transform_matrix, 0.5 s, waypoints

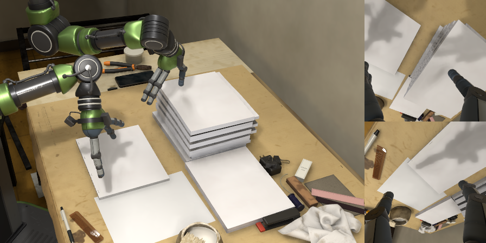R 423 21 904, 25 12 -96, -20 98 7, 126, tips 0 -75 146, 12 74 147, -12 103 128. L 482 308 955, -2 2 -100, 31 95 1, 126, tips 0 56 146, 12 -103 128, -12 -103 128. Camera 933 -809 1754, -27 75 -61, 93 37 4
right matrix: -0.947 -0.197 0.253 0.423 -0.171 0.978 0.121 0.021 -0.272 0.071 -0.960 0.904; gripper: 0.126; thumb: 0.000 -0.075 0.146; index: 0.012 0.074 0.147; middle: -0.012 0.103 0.128
left matrix: -0.951 0.307 -0.021 0.482 0.307 0.951 0.023 0.308 0.027 0.015 -1.000 0.955; gripper: 0.126; thumb: 0.000 0.056 0.146; index: 0.012 -0.103 0.128; middle: -0.012 -0.103 0.128

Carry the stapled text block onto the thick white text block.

right matrix: -0.725 -0.652 0.220 0.301 -0.615 0.758 0.219 0.055 -0.309 0.023 -0.951 0.931
left matrix: -0.647 0.763 -0.004 0.447 0.763 0.647 -0.003 0.188 0.000 -0.005 -1.000 0.927
